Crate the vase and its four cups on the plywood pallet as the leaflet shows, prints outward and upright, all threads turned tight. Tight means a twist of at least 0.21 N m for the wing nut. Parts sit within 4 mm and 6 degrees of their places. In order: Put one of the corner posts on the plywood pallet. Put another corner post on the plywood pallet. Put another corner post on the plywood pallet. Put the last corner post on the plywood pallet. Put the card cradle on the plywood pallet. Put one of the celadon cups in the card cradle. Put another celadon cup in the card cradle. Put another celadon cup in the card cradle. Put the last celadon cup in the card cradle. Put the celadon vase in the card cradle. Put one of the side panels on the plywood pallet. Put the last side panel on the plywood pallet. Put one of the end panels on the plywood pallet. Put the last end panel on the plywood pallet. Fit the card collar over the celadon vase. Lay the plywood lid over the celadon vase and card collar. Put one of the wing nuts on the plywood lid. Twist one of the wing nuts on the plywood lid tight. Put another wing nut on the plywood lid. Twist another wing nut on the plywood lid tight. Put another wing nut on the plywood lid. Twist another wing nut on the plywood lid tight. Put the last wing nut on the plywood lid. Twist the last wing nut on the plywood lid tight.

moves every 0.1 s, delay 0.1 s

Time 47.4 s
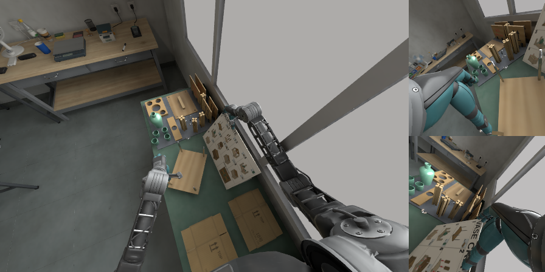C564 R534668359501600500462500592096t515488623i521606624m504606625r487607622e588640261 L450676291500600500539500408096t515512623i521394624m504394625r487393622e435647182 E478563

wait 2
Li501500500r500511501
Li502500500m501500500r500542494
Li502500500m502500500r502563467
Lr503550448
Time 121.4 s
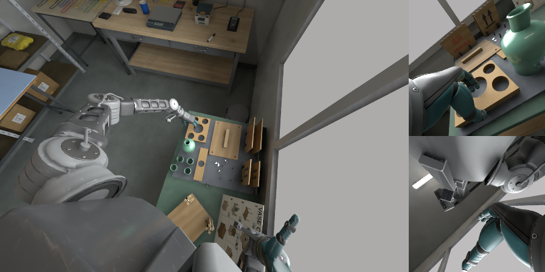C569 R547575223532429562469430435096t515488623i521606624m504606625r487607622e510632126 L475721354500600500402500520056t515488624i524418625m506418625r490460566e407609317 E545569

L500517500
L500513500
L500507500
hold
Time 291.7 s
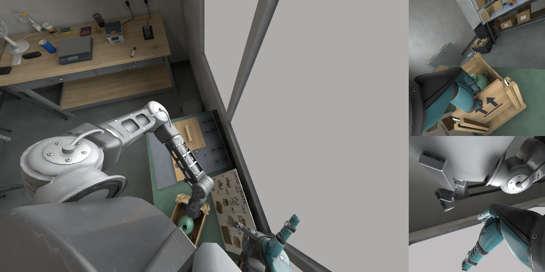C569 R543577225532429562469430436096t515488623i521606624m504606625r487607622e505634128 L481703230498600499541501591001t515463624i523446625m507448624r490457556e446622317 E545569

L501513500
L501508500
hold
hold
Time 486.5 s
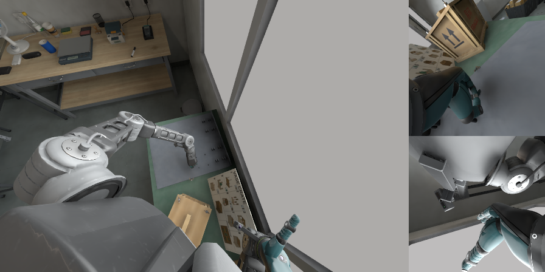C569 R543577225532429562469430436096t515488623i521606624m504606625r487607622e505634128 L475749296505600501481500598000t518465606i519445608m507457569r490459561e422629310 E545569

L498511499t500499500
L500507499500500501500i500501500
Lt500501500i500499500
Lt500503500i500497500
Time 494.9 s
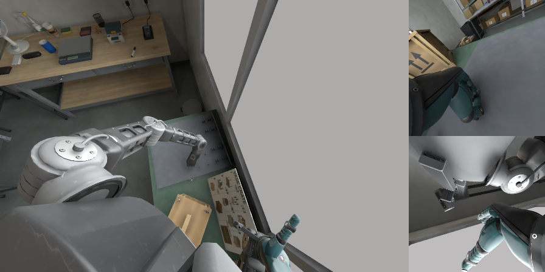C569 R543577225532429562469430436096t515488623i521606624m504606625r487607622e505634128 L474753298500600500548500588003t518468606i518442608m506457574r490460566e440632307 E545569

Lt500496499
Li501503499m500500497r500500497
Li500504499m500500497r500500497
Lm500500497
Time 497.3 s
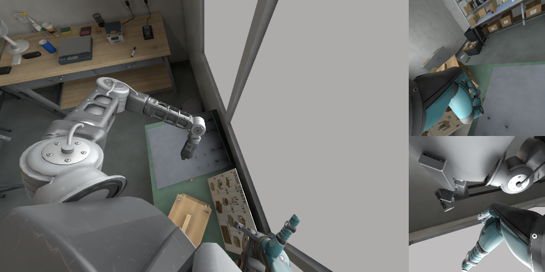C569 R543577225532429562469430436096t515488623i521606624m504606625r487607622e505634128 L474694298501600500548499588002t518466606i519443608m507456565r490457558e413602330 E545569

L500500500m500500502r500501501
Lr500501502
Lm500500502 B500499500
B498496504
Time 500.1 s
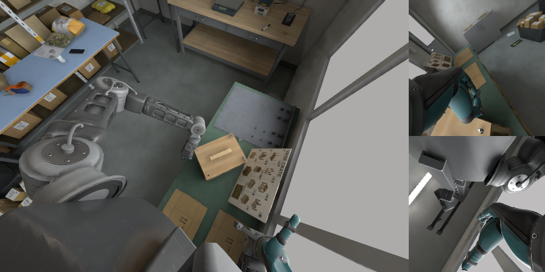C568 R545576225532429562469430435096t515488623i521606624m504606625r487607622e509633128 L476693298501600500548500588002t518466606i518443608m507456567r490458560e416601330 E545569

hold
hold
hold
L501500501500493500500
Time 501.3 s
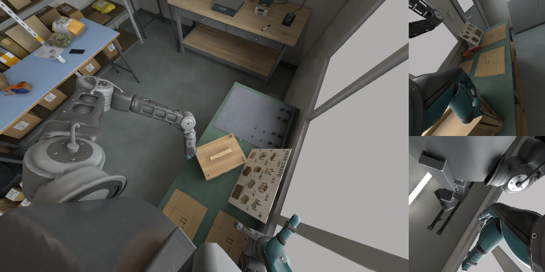C568 R546576225532429562469430436096t515488623i521606624m504606625r487607622e509633128 L479694301500600501477499597002t518466606i518443608m507456567r490458560e402596327 E545569

L504501505500466500500r500500499
L503501505500466500500
L503501504500466500500e487488497
L504501504500466500500m500499499r500499499
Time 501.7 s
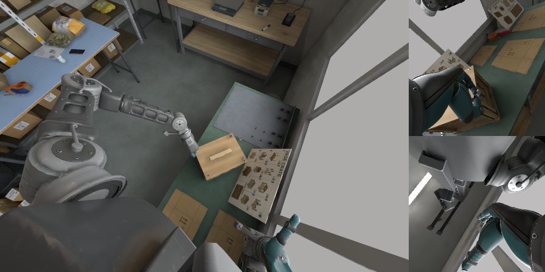C568 R546576225532429562469430436096t515488623i521606624m504606625r487607622e509633128 L481694303499600501439499579002t518466606i519443608m507456566r490458559e396593325 E545569

L504501504500467500500
L503501503500469500500
L503501503500471500500m500500499e487504490
L504501503500472500500e484511485
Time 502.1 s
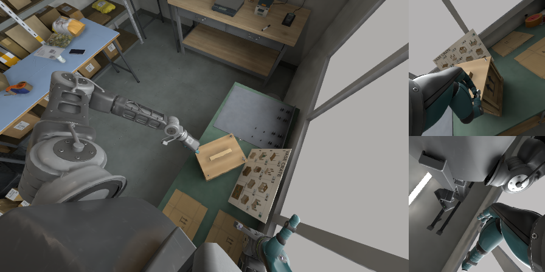C568 R545577225532429562469430436096t515488623i521606624m504606625r487607622e509634128 L482695304498600501408498538003t518466606i519443608m507455565r490457558e391591323 E545569

L502502503500472500500e485514483
L503501504500471500500
L504501505500469500500
L505502505500466500500e489525475
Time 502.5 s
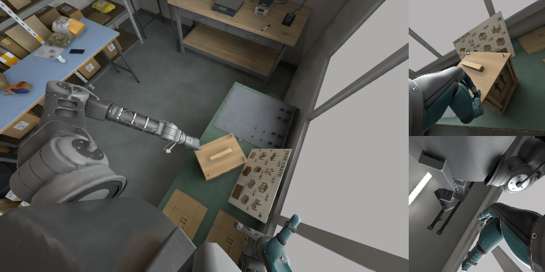C568 R545576225532429562469430436096t515488623i521606624m504606625r487607622e509633128 L483695305498600500400498504002t518466606i519443608m507455565r490457558e387595318 E545569

L504503505500465500500
L503504505500465501500r500500499
L504504505500467501500
L504505504500471501500
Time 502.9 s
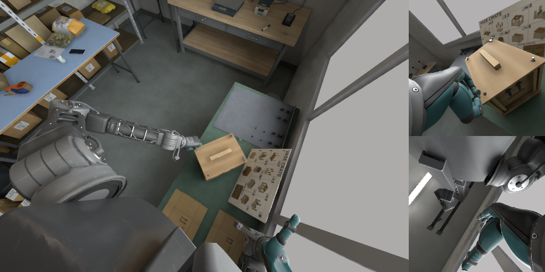C568 R545576225532429562469430436096t515488623i521606624m504606625r487607622e509633128 L485696308498600498410497457002t518466606i519443608m507455565r490457558e383606307 E545569

L502507503500479500500
L501508502501488500500
L501506500t501498499i500503498m500500501r500500501
Li500503499m500501502r500501502
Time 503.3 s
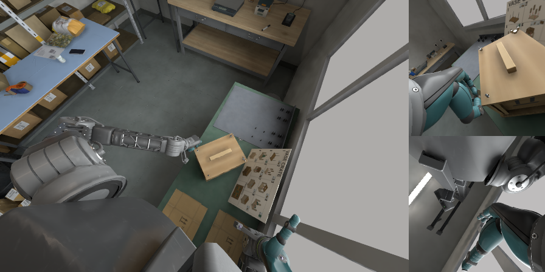C568 R545576225532429562469430436096t515488623i521606624m504606625r487607622e509633128 L486699309498600498428497431002t518466606i519443608m507455565r490457557e384616298 E545569

L500500500
Lt500498499m500500502r500501502
hold
hold
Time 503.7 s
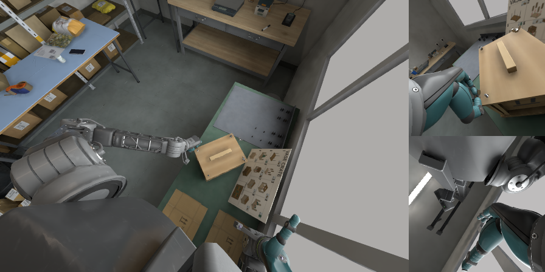C568 R546576225532429562469430436096t515488623i521606624m504606625r487607622e509633128 L486699309498600498428497431002t519466606i518443608m507456567r490459560e384616298 E545569

hold
hold
hold
L500500501
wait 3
L504500498
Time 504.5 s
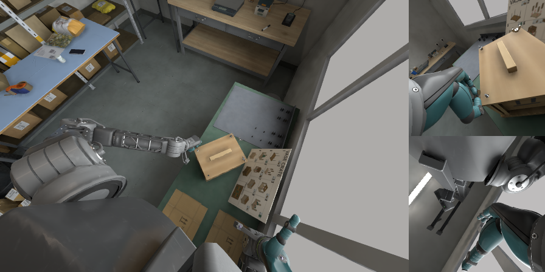C568 R546576225532429562469430436096t515488623i521606624m504606625r487607622e509633128 L486699309498600498428497431002t519466606i518443608m507456567r490459560e384616298 E545569

L507500495
L508501492
L507501492
L504501496
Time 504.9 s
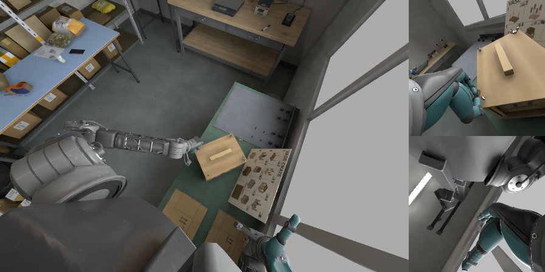C568 R545576225532429562469430436096t515488623i521606624m504606625r487607622e509633128 L488699307498600498428497431002t519466606i518443608m507456567r490459560e385618297 E545569

L502502499500499500500
hold
L500503500
hold
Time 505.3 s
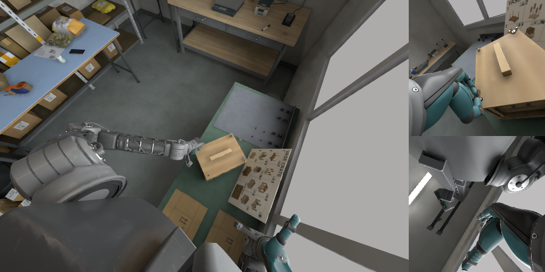C568 R546576225532429562469430436096t515488623i521606624m504606625r487607622e509633128 L489700306498600498428497430002t519466606i518443608m507456567r490459560e386620295 E545569

L500503500
L500503500
L500503500
hold
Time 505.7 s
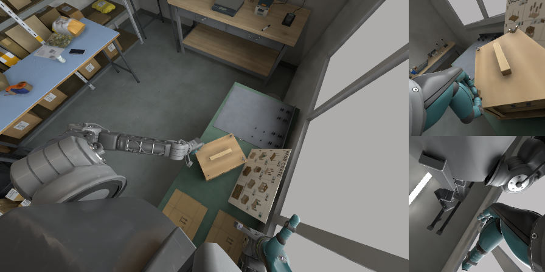C568 R546576225532429562469430436096t515488623i521606624m504606625r487607622e509633128 L489701306498600498428497430002t519466606i518443608m507456567r490459560e387620295 E545569

L500501500
hold
hold
hold
L500501500
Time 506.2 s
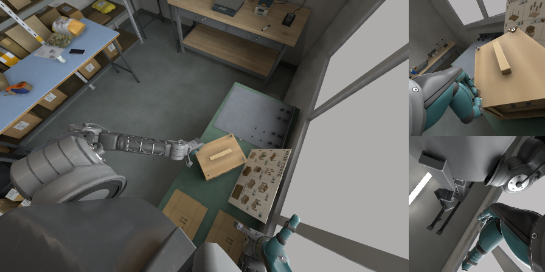C568 R546576225532429562469430436096t515488623i521606624m504606625r487607622e509633128 L489702306498600498428497430002t519466606i518443608m507456567r490459560e387620295 E545569

L500503500
L500503500
L501502500500504500500
L502501500500525500500
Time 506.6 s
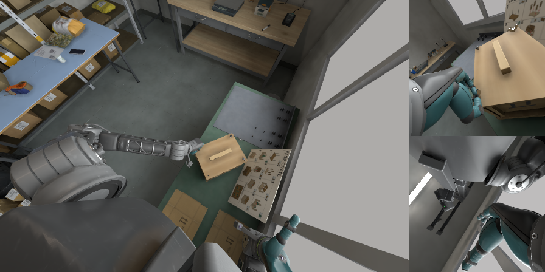C568 R545576225532429562469430436096t515488623i521606624m504606625r487607622e509633128 L489703306498600498427497432002t519467606i518443608m507456567r490459560e387621295 E545569

L503501500500546500500
L502499501500549500500
L502499501500542500500
L502499500500538499500
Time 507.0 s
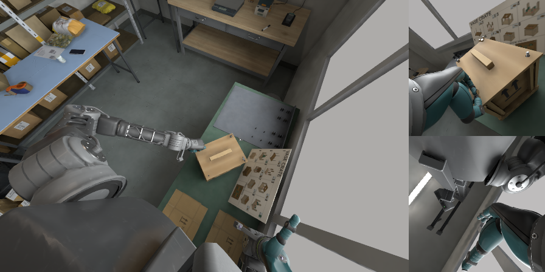C568 R546577225532429562469430436096t515488623i521606624m504606625r487607622e509633128 L490703306496600500401496486003t520467607i518443608m507456567r490459560e390608312 E545569

L501499501500535499500t498497499i501504498
L501500501500532500500i501504497r500500499
L501500501500529500500t498496498i501505497m500500499r500499499
L501500501500529500500m500500498r500499498e522488519
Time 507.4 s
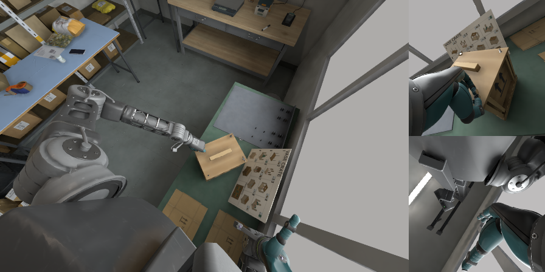C568 R546576225532429562469430436096t515488623i521606624m504606625r487607622e509633128 L490703306497600502405497532003t519467607i518443608m507456567r490458559e398600323 E545569

L501500501500530500500
L501500501500534501500
L502499500500538500500m500500499
L502500500500542500500
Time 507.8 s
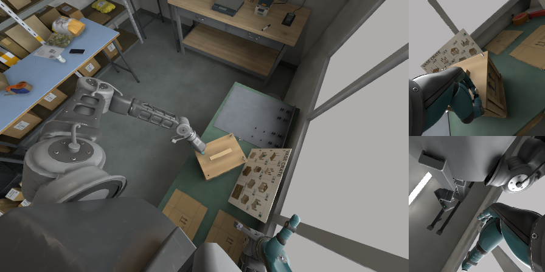C568 R546576225532429562469430436096t515488623i521606624m504606625r487607622e509633129 L490703306498600503425496566003t519467607i518442608m507456565r490458558e404599327 E545569

L501500499500550500500
L501500499500558500500e541512507
L501500499500562501500
L500500499501563501500
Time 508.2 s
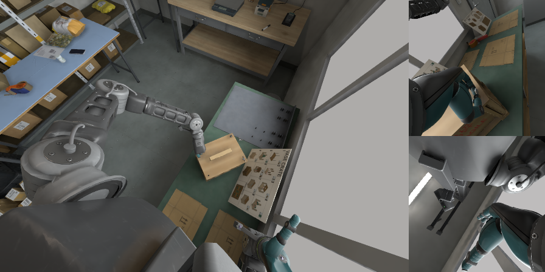C568 R545576225532429562469430436096t515488623i521606624m504606625r487607622e509634129 L490703305501600503499497600003t519467607i518442608m507456565r490458558e420604329 E545569

L500500498501563500500
L499500499501563500500e544503501
L499500499501563501500
L499500499501557501500t499498499i501504498
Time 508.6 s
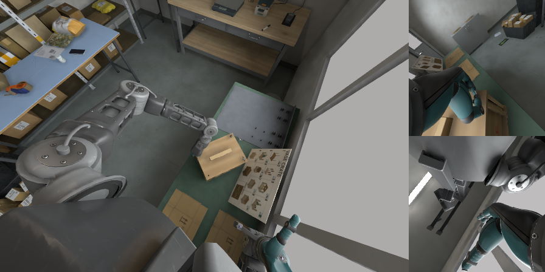C568 R546576225532428562469430435096t515488623i521606624m504606625r487607622e509633128 L490703304504600502577496564003t519467607i518442608m507456565r490458558e437606330 E545569

L500498500501536501500t500499500i500501500
L501494499t500501500i500499500
L501487498501503500500t500503500i500498499
L502483496i500498499
